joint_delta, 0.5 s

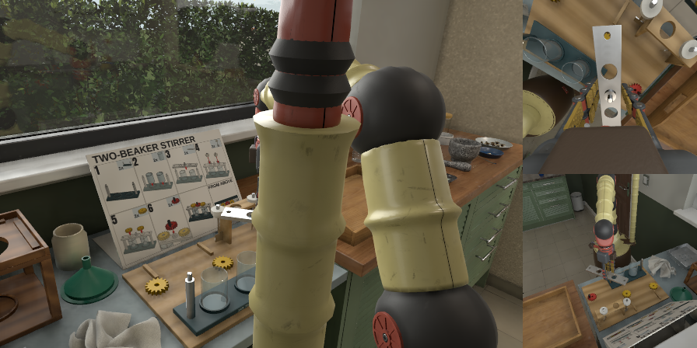R joints -2 5 17 81 0 76 -63, 591 20 169, 0 0 -100, 91 -42 0, 45. Torso joints 41. Base. Camera -194 260 601, 89 -25 -38, -25 -97 4

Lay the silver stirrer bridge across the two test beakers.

R417420503566500513237489 B500500500
